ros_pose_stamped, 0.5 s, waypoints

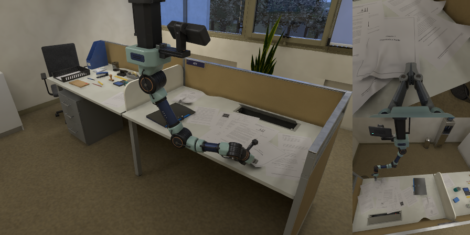R 519 262 799, 22 73 -64, 95 -30 -1, 0. Base. Camera 906 -845 1703, -58 65 -49, 76 65 -2
pose: {position: {x: 0.5194, y: 0.2616, z: 0.7992}, orientation: {x: -0.732, y: -0.534, z: -0.338, w: 0.254}}
gripper: {position: 0.0000}
base: {forward: 0.0000, left: 0.0000, turn_left: 0.000}

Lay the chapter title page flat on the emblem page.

pose: {position: {x: 0.5181, y: 0.2611, z: 0.7686}, orientation: {x: -0.732, y: -0.534, z: -0.338, w: 0.254}}
base: {forward: -0.0001, left: 0.0000, turn_left: 0.000}
